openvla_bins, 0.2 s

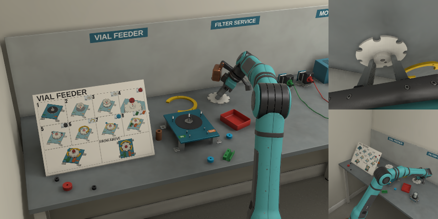R 267 -71 1997, -51 65 56, -27 50 -82, 36. Camera 1012, 2 -85 -53

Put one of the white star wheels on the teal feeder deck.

123 117 111 128 148 141 62
